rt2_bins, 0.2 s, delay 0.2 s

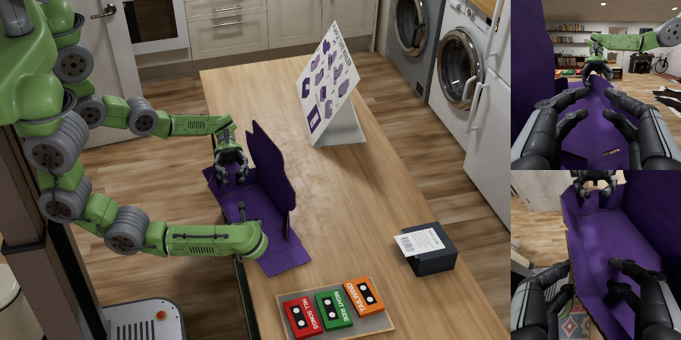R 474 -101 909, 2 76 -64, 100 -3 0, 45, tips 18 -35 146, 18 26 145, -18 24 144, -18 -25 145. L 482 84 956, -3 -100 -6, -100 3 -2, 22, tips 19 19 146, 18 -19 147, -18 -19 146, -18 19 147. Base. Camera 366 -1218 2112, 11 75 -66, 98 -19 -5

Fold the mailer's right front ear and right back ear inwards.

0 128 137 128 128 128 128 97 128 121 128 128 136 128 128 135 128 128 121 128 128 128 128 128 128 128 210 128 128 128 128 128 128 128 128 128 128 128 128 128 128 128
